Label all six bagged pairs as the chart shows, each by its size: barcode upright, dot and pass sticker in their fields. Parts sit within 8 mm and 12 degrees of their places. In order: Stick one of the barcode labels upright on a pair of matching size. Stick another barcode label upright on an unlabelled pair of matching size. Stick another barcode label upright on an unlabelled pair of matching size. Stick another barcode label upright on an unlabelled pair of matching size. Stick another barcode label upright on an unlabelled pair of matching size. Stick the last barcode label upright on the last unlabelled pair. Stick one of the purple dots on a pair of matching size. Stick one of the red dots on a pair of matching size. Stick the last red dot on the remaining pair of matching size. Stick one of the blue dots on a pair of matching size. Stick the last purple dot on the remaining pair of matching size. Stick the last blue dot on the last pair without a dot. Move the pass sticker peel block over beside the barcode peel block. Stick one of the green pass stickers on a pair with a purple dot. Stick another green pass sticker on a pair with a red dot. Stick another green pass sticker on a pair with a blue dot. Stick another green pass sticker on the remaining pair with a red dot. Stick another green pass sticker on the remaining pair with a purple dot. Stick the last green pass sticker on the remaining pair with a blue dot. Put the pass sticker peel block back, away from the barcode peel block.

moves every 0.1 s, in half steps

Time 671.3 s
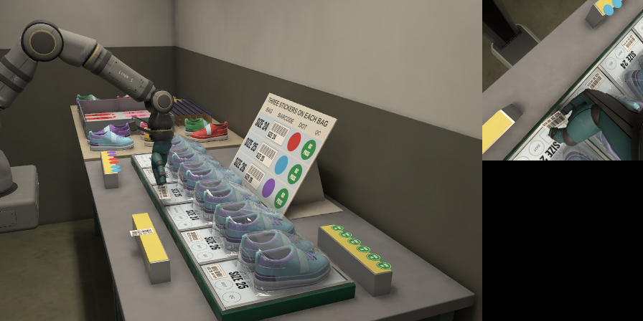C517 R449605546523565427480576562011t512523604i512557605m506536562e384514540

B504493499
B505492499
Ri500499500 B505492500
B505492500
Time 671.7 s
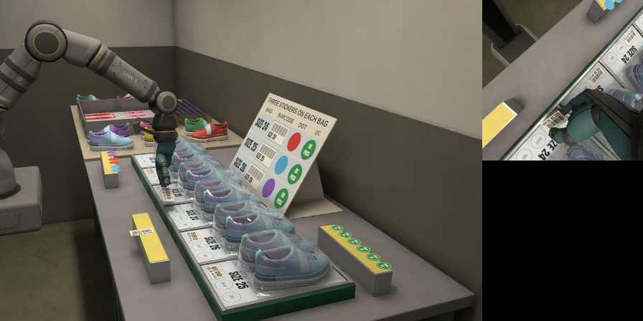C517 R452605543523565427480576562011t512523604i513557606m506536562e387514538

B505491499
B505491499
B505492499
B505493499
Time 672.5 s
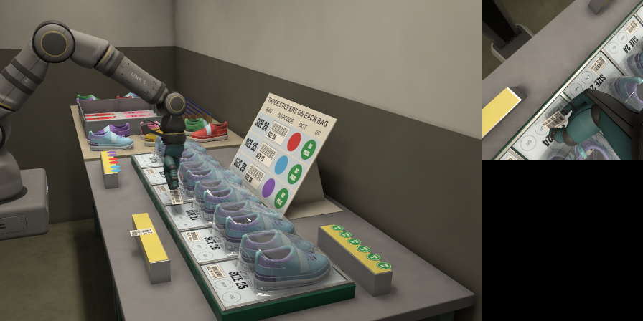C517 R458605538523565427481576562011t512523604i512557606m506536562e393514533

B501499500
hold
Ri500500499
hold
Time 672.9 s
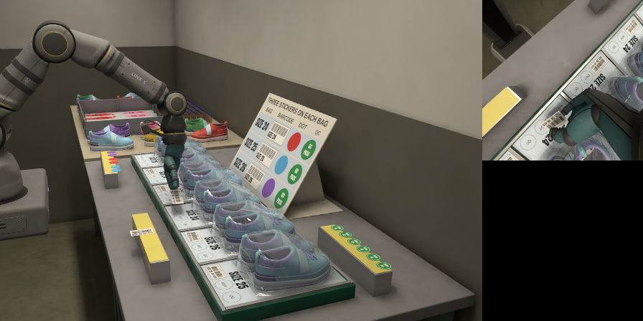C517 R458605539523565427481576562011t512523604i512556605m506536562e393514533

hold
hold
hold
R499514504500498500500i500500501
R499526506
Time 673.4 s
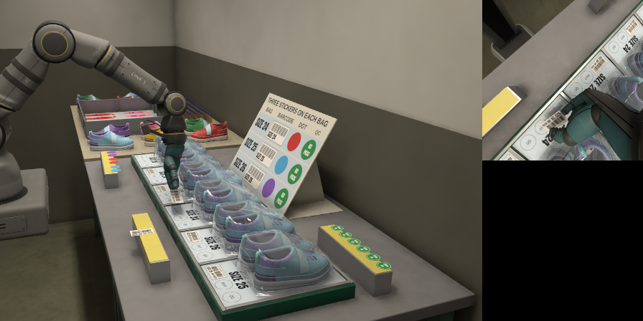C517 R458605539523565427481576562011t512523604i512557605m506536562e393514533

R499534506504498501500
R500530502512500502500
R502526498526500508500
R501520496538500512500
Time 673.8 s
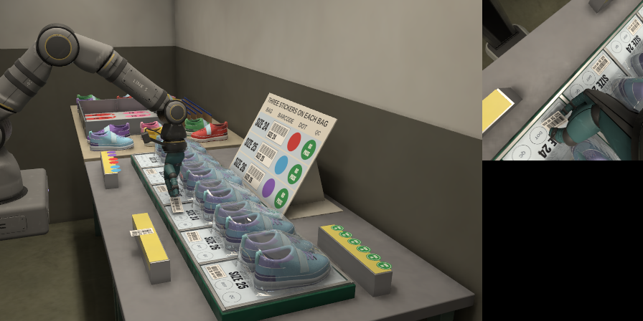C517 R457611540522570432479572566011t512523604i512557606m506536562e396515532

R503516493551500516500
R503512491560500519500i501500500
R504510489566500522500
R504508487569498523500
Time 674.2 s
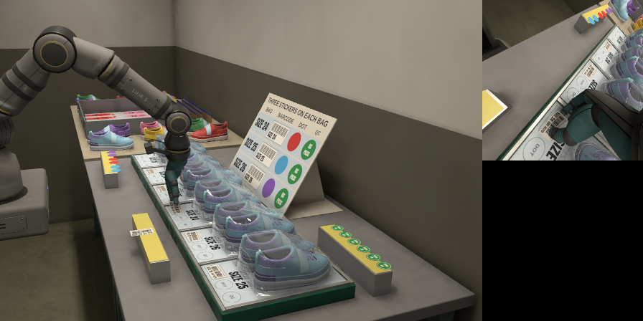C517 R457614539513590458472544586011t512523604i513557606m506536562e399517519

R506508487570500521500
R506508489568500519500
R504510489559500517500
R505510491547500515500i499499499
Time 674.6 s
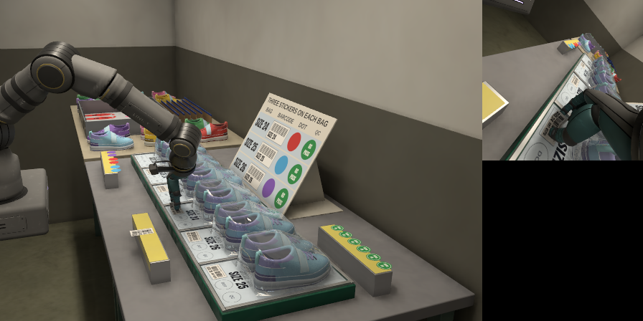C517 R458616539501600497469503595011t512523604i514557606m506536562e404526505

R503508493528500510500
R502504498513500504500
hold
Rt501503500i501496500m500500499
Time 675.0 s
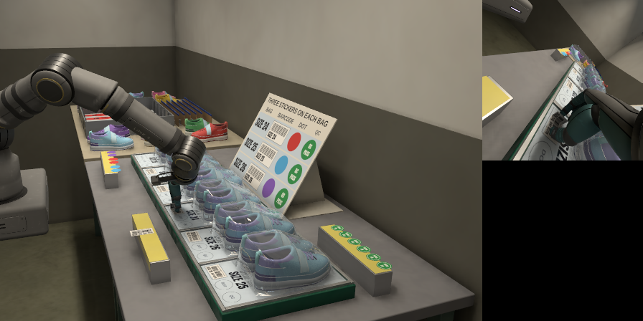C517 R458617538497600510469490595010t513524604i513556605m506536562e405531500

Rt501508498i501492498m500500497
Rt499500500i499505500m500500501
R498504500t500498500i498513500m500500501
Ri498514501
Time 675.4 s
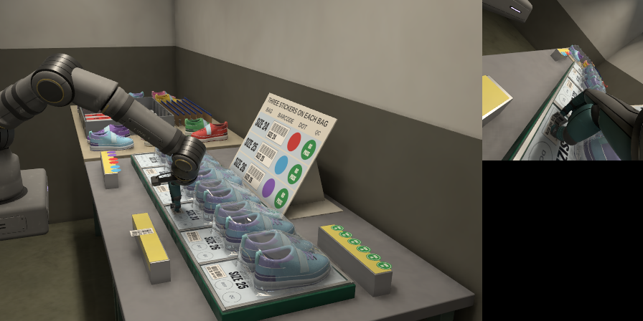C517 R458617538497599510469490595007t512527603i513557605m506536562e405531500

Rt500496501i498516500
Ri497517499
Ri497517499
Ri499507499
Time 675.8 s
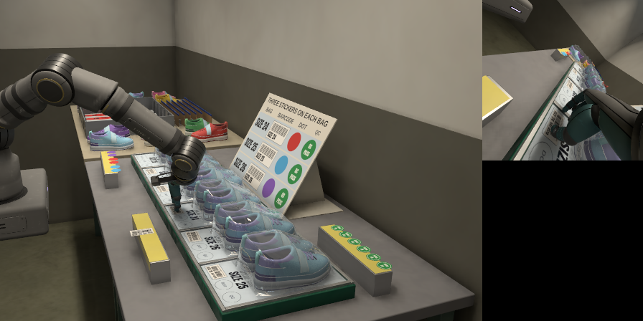C517 R458617539497599510469490595017t512527603i510577604m506536562e405531500

Ri500498500
Ri500495500
Ri500495500
hold
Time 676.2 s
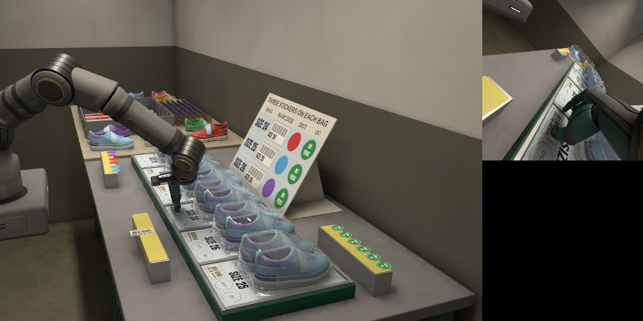C517 R458617539497599510469490595016t512527603i510574604m506536562e405531500

Ri500499500
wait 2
R501494504505500503500
R501488508511500504500
R500490514
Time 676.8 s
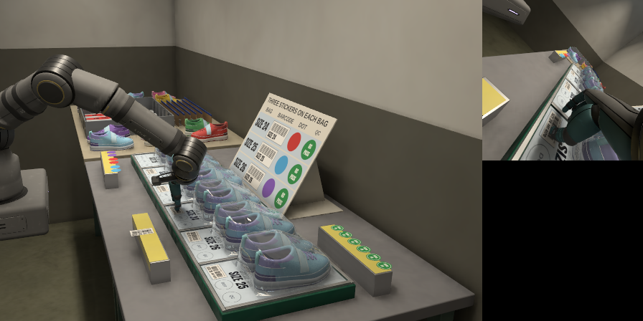C517 R458616540496599513470486594018t512524604i510573604m506536562e406531500

R497498517i503500501
R496508515i505500501
R497512509i505500501
Ri504500500
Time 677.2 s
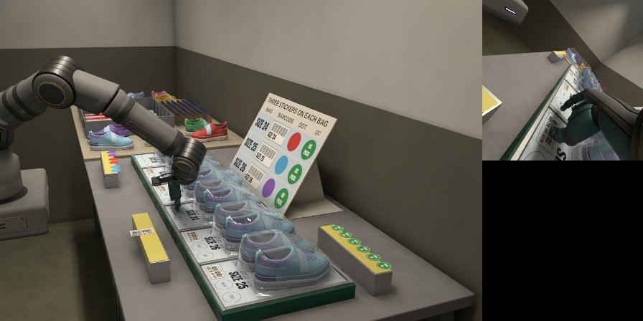C517 R458616542495599515470485594018t512524604i515573605m506536562e406532500

hold
R497498507
R496492511
R493492519
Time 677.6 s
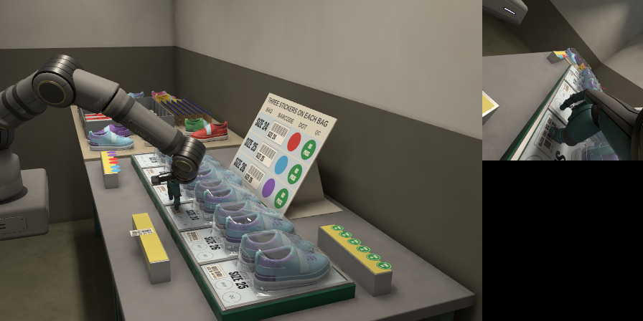C517 R457616543495599514470485594019t512523604i517573605m506536562e406531500

R494498523
R495506519
R498512511
hold
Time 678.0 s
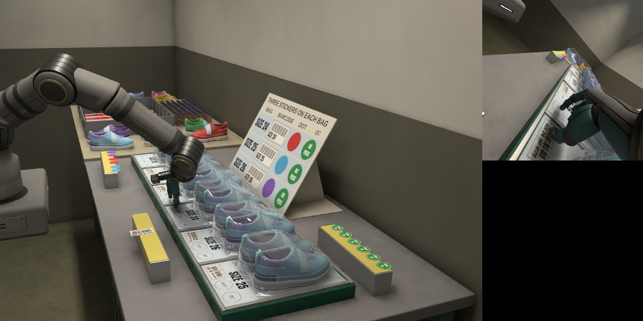C517 R456616546496599515470485594019t512524604i517573605m506536562e406531501

hold
R500494500496500499500
R498482502491500497500i501500500
R498480502491500497500
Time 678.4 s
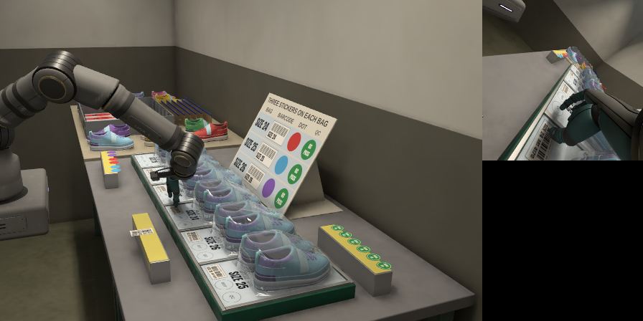C517 R456615546497599511469488594019t512523604i518573605m506536562e405529502

hold
hold
R502498500
hold
R498496502498498498500t500499500i494495500
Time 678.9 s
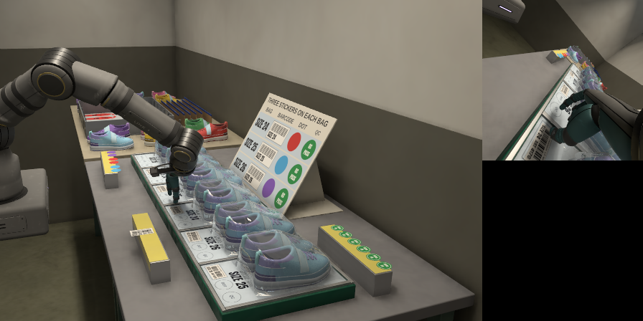C517 R456614546497599510469490595019t512523604i518573605m506536562e404528503

R491484510489484496500i494490500
R480470524478468491500i496487500
R462462543469452485500i499488500
R447462559462440478500t501503500i501497500
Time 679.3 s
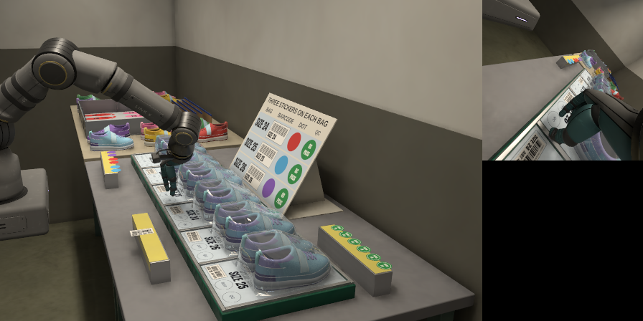C517 R452609550503600497450504587013t512523604i512559605m506536562e403523508

R427464575459430470500t502515496i502489497m500500498
R415466585458424464500t500500501i500497500m500501500
R405470590461422458500t501505498i501490498m500500499
R404476593466422455500t499492502i499503502m500500501
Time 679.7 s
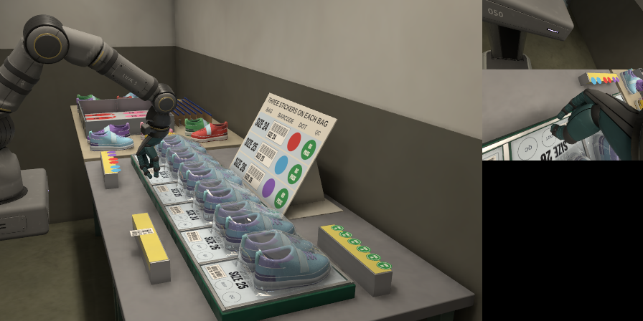C517 R438603565532593480423538551003t513529603i514552604m506536561e393512522

R403480591474422450500i499503501
R403486591479420449500i499504501
R408490584487420445500
R415494577493422444500
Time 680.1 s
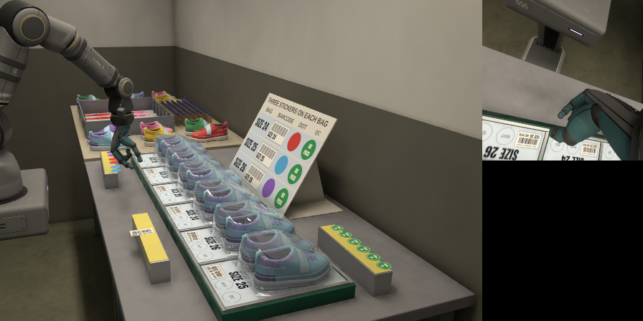C517 R422600581567574494426567506011t512523605i513556605m506536562e378504531

R427498564500428449500
R442502554505438457500
R460508541507450466500
R475510530508462474500
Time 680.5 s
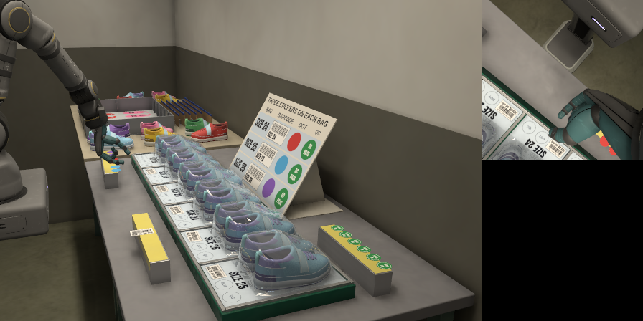C517 R413600591581554523448584485011t512522605i513556605m506536562e367501533

R486510516506476485500
hold
hold
hold
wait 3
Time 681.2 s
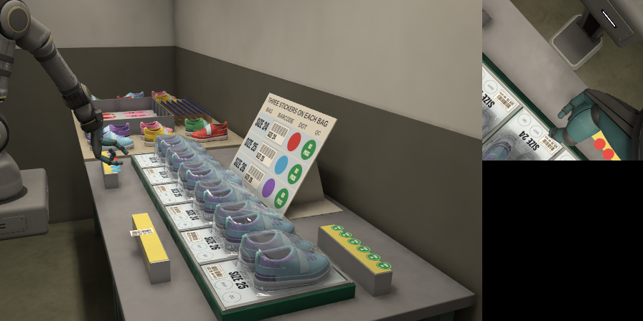C517 R412601593581550530453587483011t512522605i513556605m506536562e366500534

B499495500
B498486500
B497476500
R503498495 B496467500
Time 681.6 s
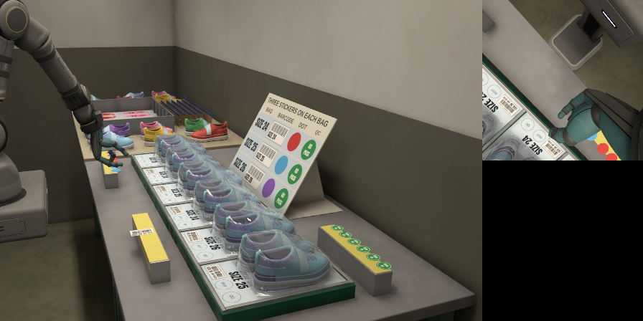C517 R413601588581550530453587482011t512522605i513556605m506536562e367500528

B494459500
B493451500
B492444500
B492439500
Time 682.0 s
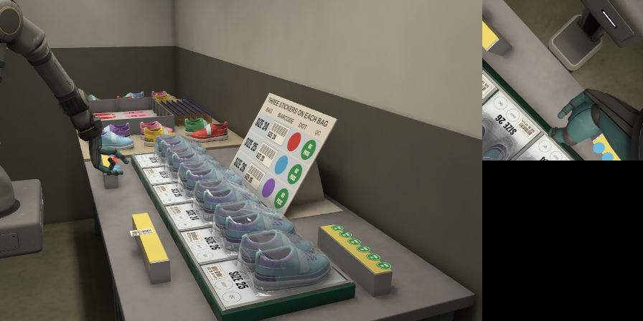C517 R418601568581550530453587483011t512522605i513556605m506536562e372500508

B491436500
B491433500
B491432500
B491432500
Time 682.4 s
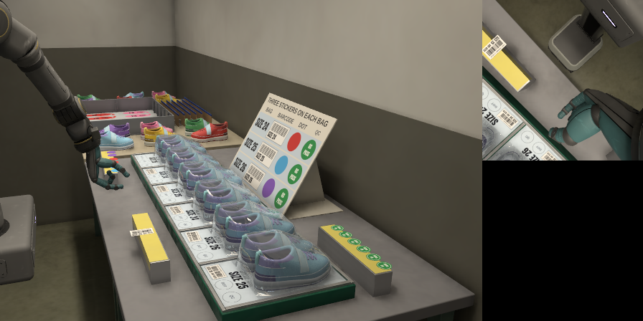C517 R424601540581550530453587483011t512522605i513556605m506536562e379501480

B491434500
B491437500
B492442500
B493449500
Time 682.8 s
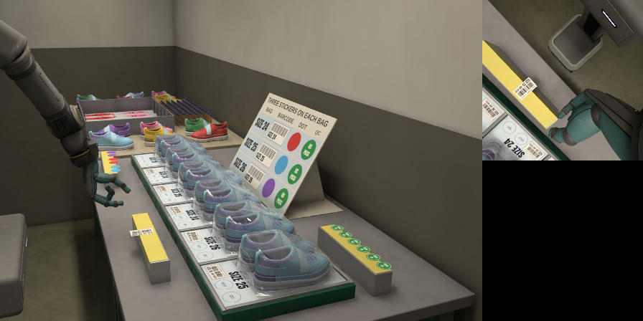C517 R431601512581550530453587483011t512522605i513556605m506536562e385501453

B494456501
B495464501
B496473500
R500500502 B497483500
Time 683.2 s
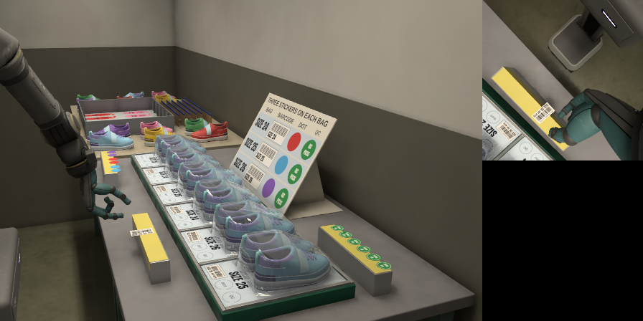C517 R434601497581550530453587483011t512522605i513556605m506536562e389501437

hold
hold
hold
hold
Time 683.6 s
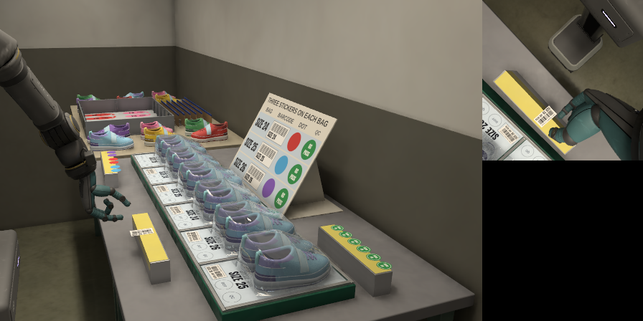C517 R434601496581550530453587482011t512522605i513556605m506536562e389501436

hold
R505522493
R509544490
R509552490
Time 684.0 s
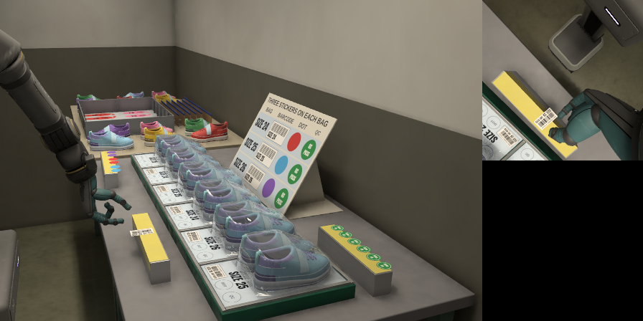C517 R435605495581550530454587482011t512522605i513556605m506536562e391501437

R510546496
R510540500
R515538504
R517526505
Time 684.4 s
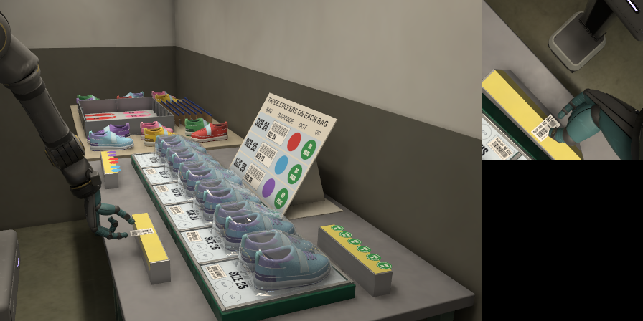C517 R437612495581550530453587482011t512522605i513556605m506536562e397504442

R519514505
R519504505
R519500505
hold
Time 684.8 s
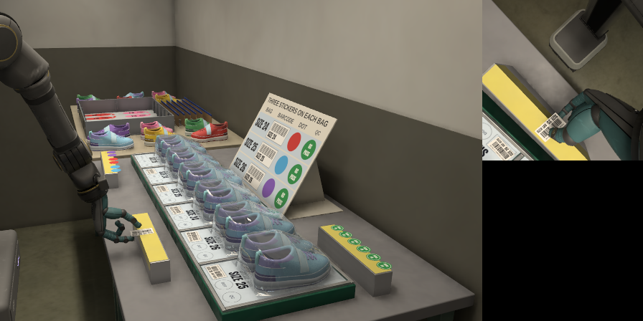C517 R440614496581550530453587482011t512522605i513556605m506536562e399506443

hold
hold
hold
Rt500506500i500495500
R500498498
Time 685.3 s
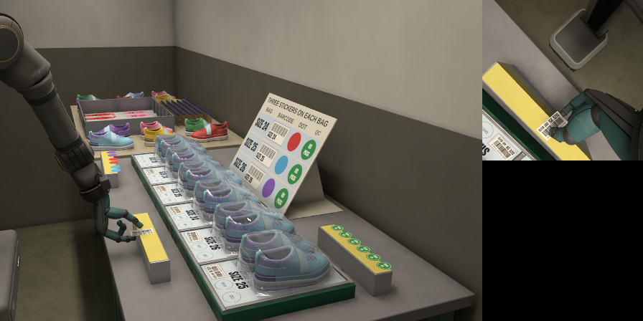C517 R440614496581550530453587482007t512525605i513554605m506536562e400506444

R498496498t500506500i500495500
R497496496t500505500i500495500
R497496496t500505500i500495500
R497498496t500505500i501495500
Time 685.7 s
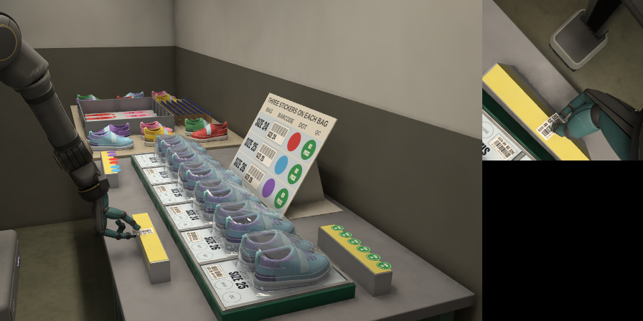C517 R440614496581550530453587483000t513531605i513548606m506536562e399506443

R498498498t500505500i501494500
R498498498t500504500
Rt501505498i501494498
Rt501507497i501492497m500500497
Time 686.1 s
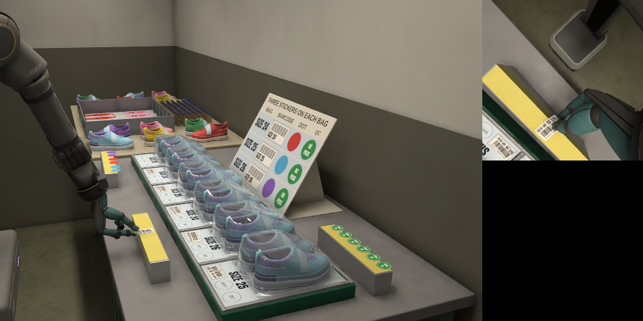C517 R439614496581550530453587482000t513534605i514544606m506536562e399506443

Ri501493497
R502498498t500508498i501493498
R502490500m500500497
R502480500t501508498
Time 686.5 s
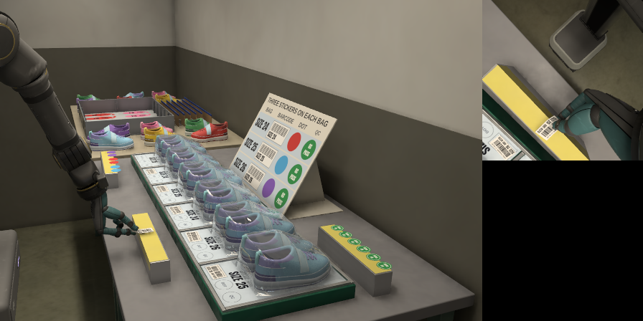C517 R439613496581550530453587482000t512535605i514544606m506537558e398505443

R504468499i501492497m500500497
R502462500m500500497
R502470500
hold
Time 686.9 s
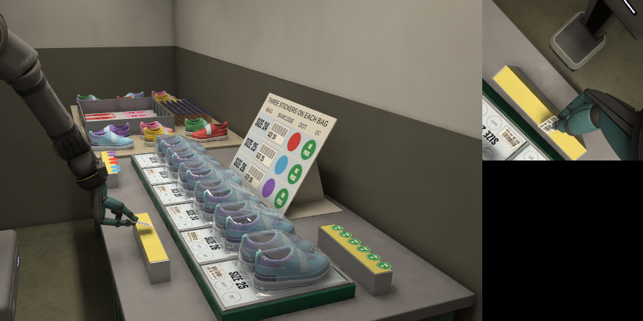C517 R440607496581550530453587483000t512535605i514544606m506537555e396503439

hold
hold
R503490504500520502500t501506498i501494498m500501500
R504482510501540504500t500502499i500498499m500501500
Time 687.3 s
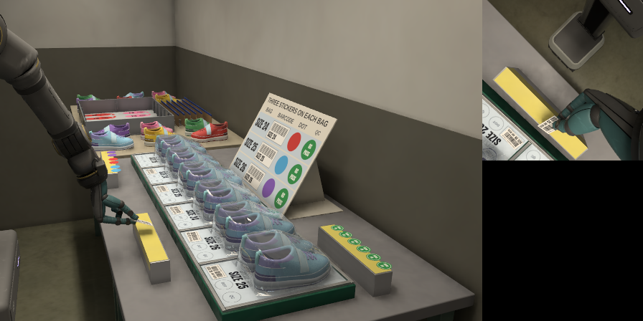C517 R440606496583550525452587485000t512535605i514544606m506537554e395503439

R507472521499560506500t500499500i500501500m500499500
R513470530499572508500t500498500i500501500m500499500
R523474541502582510500t500498500i500502500
R531480552502590510500t500497500i500503500
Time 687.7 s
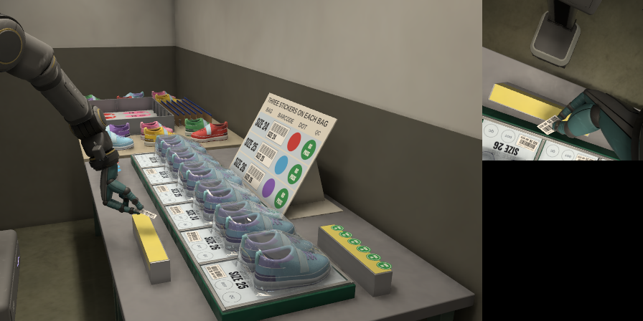C517 R442601501583554487446584509000t512533605i514545606m506536555e400507445

R536488559504594510500t500494500i499506500m500500501
R538494561504594510500t500490500i498512499m500500504
R540502556507594507500i498513499m500500503
R539506550507592507500i499511499
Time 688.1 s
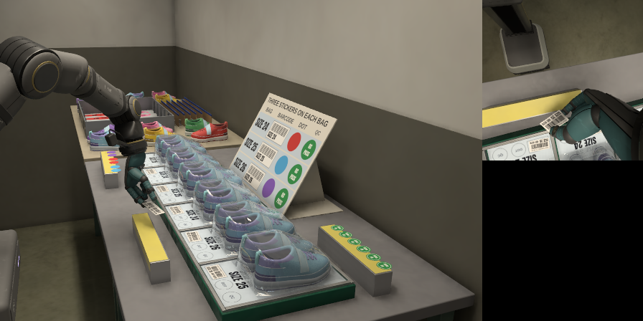C517 R448601510559560446456580540010t512524605i512558605m506536558e408519458

R533510541509584505500m500500502
R527512532509572505500m499500504
R522514521507558503500i501500500m499500504
R516512514506544501500i500498501
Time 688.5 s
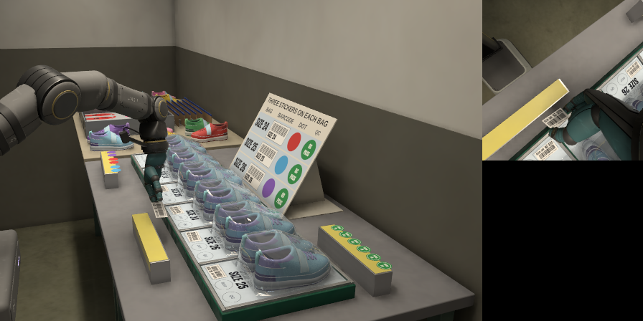C517 R452604515529563428476577559013t512523605i513562604m505536561e413532466

R509508507504526499500i500497501
Ri500496501
Ri500496500
Ri500496500
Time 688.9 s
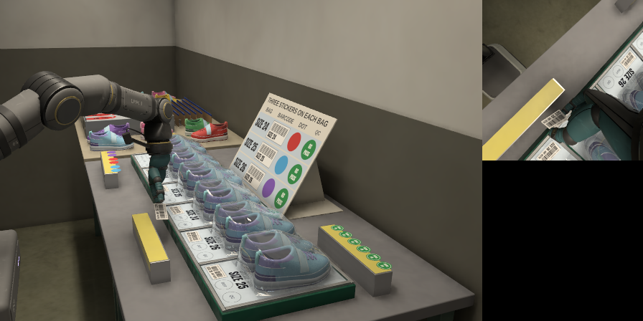C517 R452605516524564427481577561012t512523605i513558605m505536562e414535467

hold
Ri500497500
B500502500
B501507500
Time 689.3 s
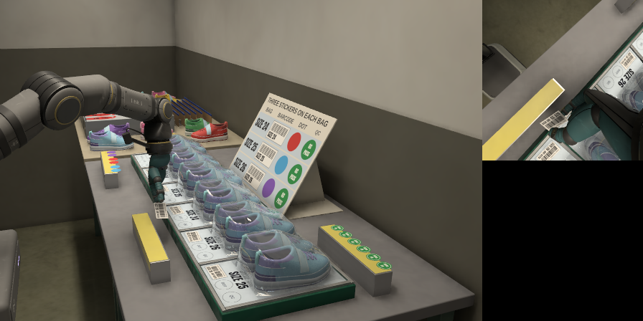C517 R452604516524564427481577561010t512523605i513555606m505536562e414535467

B502515500
Ri500500499 B502523500
B503531500
B503537500
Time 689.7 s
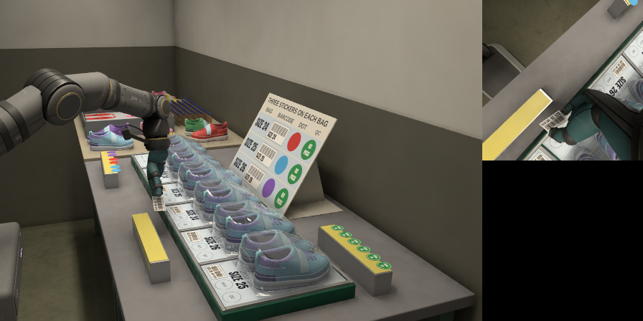C517 R449604527524564427481577561010t512523605i513555605m505536562e411535476

Ri500501500 B504543500
B505550500
Ri500501501 B506555500
Ri500501501 B506560499
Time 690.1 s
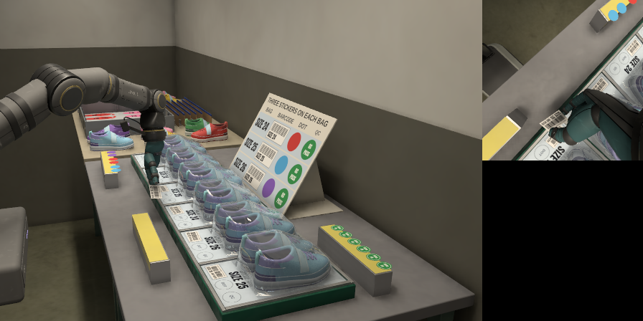C517 R443604548524564427481577561011t512523605i513556605m505536562e406535496

B506564499
Ri499501500 B506567500
B507569500
B507571500
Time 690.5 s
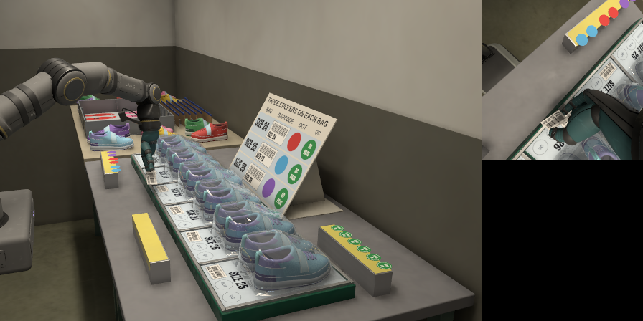C517 R435604576524564427481577561011t512523605i512557606m505536562e398535524

R502500498 B507572500
B507572500
Ri500499500 B507571500
B506569500
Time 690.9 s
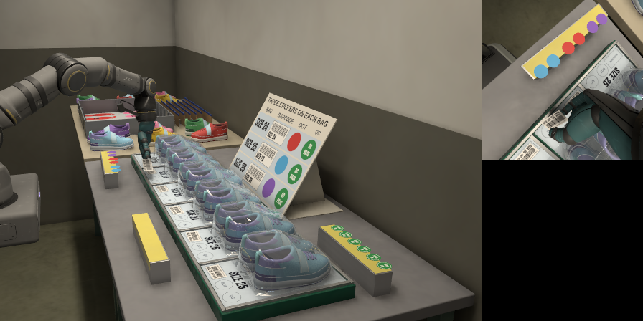C517 R427605606524564427481577561011t512523605i512557606m505536562e390535554

B506567499
B506563499
B506559500
B506554500
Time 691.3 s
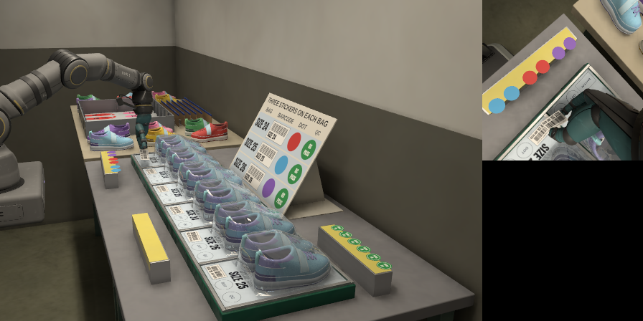C517 R420605632524564427481577561011t512523605i513556606m505536562e382535581

B505549500
Ri500500499 B504543500
B503536500
B503529500
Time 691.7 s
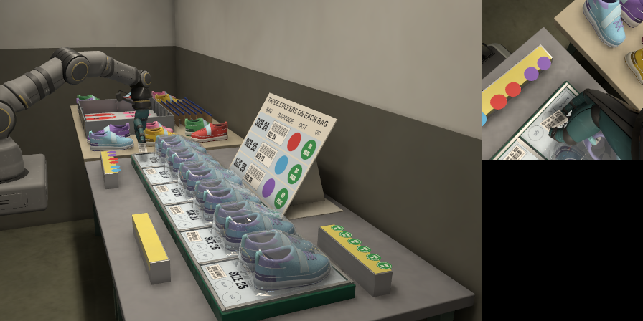C517 R416605649524564427481577561011t512523605i513556605m505536562e378535599

B502522500
B501514500
Ri500500501 B501506500
hold
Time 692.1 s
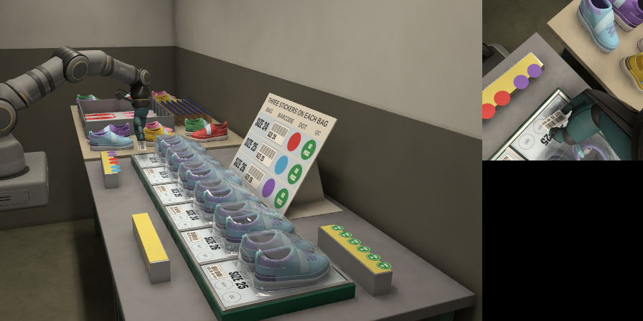C517 R414605654524564427481577561011t512523605i513556605m505536562e376535606

Ri500500501
hold
hold
hold
